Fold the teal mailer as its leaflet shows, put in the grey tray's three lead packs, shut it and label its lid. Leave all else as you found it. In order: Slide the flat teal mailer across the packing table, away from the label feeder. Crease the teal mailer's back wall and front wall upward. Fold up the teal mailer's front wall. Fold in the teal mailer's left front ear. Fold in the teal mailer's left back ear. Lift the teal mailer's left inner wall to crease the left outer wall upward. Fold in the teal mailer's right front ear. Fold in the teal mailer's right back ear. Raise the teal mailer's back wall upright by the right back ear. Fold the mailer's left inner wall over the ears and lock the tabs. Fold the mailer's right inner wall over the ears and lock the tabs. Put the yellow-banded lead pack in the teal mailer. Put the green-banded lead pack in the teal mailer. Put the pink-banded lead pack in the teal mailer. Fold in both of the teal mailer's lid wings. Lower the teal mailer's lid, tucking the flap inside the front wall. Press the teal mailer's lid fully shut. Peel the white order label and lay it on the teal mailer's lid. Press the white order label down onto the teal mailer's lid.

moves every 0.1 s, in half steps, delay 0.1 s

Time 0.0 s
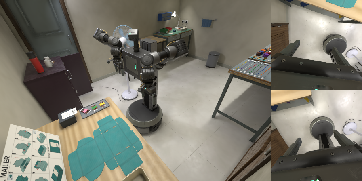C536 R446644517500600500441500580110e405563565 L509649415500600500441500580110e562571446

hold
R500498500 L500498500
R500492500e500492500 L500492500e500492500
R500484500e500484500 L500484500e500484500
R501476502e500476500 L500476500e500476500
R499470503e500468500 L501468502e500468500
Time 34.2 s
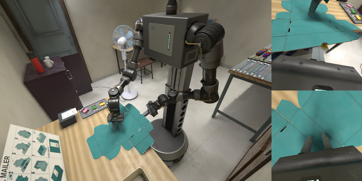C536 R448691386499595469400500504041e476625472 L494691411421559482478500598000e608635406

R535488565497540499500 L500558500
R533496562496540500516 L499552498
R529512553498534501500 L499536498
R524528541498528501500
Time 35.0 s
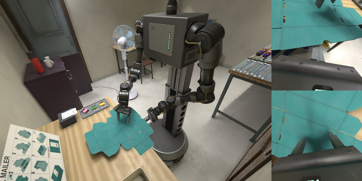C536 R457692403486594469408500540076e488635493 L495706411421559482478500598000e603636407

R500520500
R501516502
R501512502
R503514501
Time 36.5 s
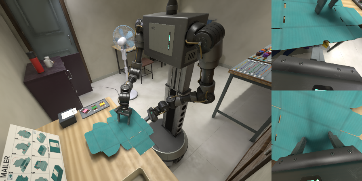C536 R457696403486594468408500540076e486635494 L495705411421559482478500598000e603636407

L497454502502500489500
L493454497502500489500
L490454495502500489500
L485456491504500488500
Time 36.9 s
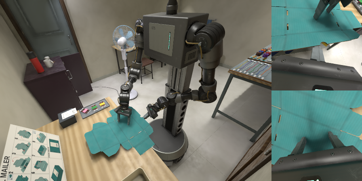C536 R457696403486594468408500540076e486635494 L495696412426565483478500598000e606635407

L478458488503500486500
L472460482503500486500
L468466480505502485500e462510489
L463474476505502485500e452512485
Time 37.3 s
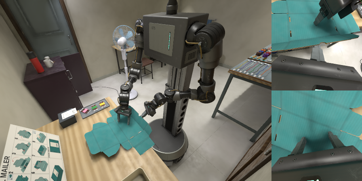C536 R457696403487594468408500540076e487635494 L492689410432572485478500598000e603636407

L459480474503500486500e445510485
L457488473501500487500e443508489
L457494473502500489500
L458504472
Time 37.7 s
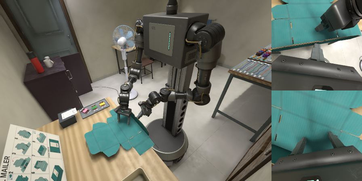C536 R457696403486594468408500540076e487635494 L486685405440579487478500598000e594638405

L461510473501500497500
R502514503 L472510482
L488504493
L519496514
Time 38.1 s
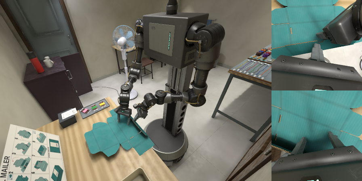C536 R457696403486594468409500540076e486635494 L479687401443581488479500598000e587639404

L547494532
R502514503 L564510544
L569528536
L569522496
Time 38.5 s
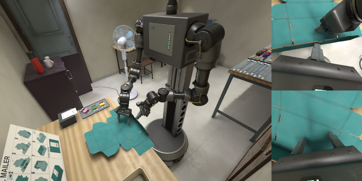C536 R457696403486594468409500540076e486635494 L487686406443581488479500598000e593638405

L571508454
L567502430501498494500
L557508430504496488500
L544518438506494480500
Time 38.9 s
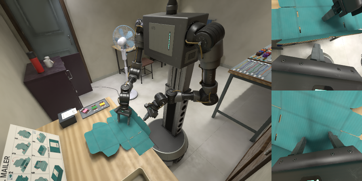C536 R457696403486594468409500540076e486635494 L500689401444582487478500598000e606635400

L532524446507494474500
L527528449507492470500
L524528453508492471500
L516518470504494481500
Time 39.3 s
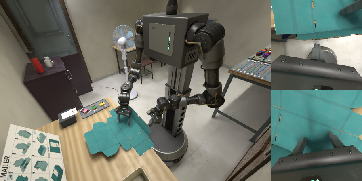C536 R457696403486594468409500540076e486635494 L508693390458590489474500597000e608634394

L507508486
L501502497501500497500
hold
hold
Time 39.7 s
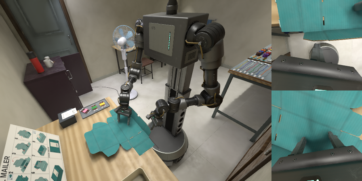C536 R457696403486594468409500540076e486635494 L510695386466593490472500596000e606635396

hold
L491500479500502500500
L483496459
L472488449500502500500
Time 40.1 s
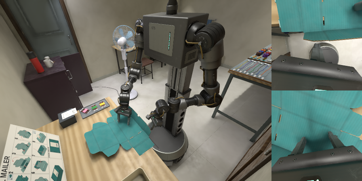C536 R457696403486594468409500540076e486635494 L510695385466593490472500596000e605635397

L465480456
L457474466
L450474478
L442478492
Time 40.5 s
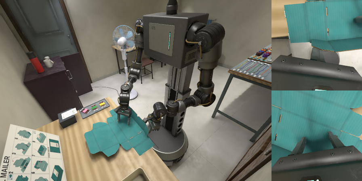C536 R457696403486594468408500540076e486635494 L504692377466593490473500596000e597637402

L442482509
L445488526
L451494539
L462502548
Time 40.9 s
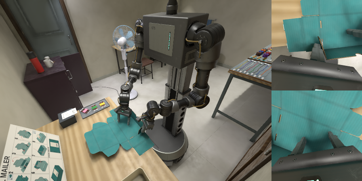C536 R457696403486594468408500540076e486635494 L493688378466593490473500596000e588638398

L473510553
L488516558
L500520555
L504516536
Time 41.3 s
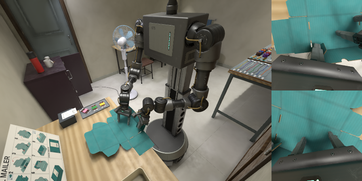C536 R457696403486594468408500540076e486635494 L488689388466593490473500596000e584638391

L503506508
L497486462
L499472422
L524476401
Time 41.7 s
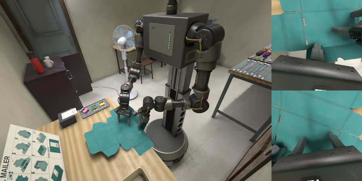C536 R457696403486594468408500540076e486635494 L488690390466593490473500596000e584638390

L545488404499500503510
L530496428493494512507e540498496
L492496451486488523509e548490424
L467494464482484531500e543486389
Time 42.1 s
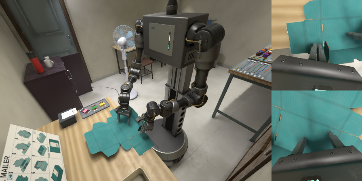C536 R457696403486594468408500540076e486635494 L493687373463592489472500596004e588638400

L465496468483484533510
L464498471484482534500
L463500472488482534506
L463502472494482535500
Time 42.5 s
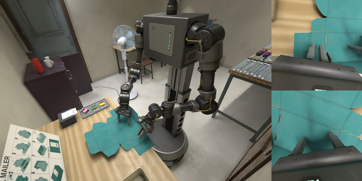C536 R457696403486594468408500540076e486635494 L487686366447581474461504592014e594636384

L463504472498484534506
L465506475506488524500
L466506477515494512505
L463506476525500498500
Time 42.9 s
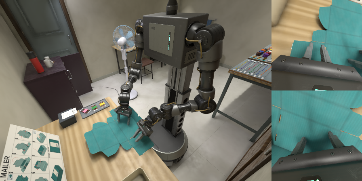C536 R457696403486594468408500540076e486635494 L480687361434568467451496587026e592637386

L464508478533504488505e456492454
L469506477534508483500
L474506479534508478504
L476506482534508475500
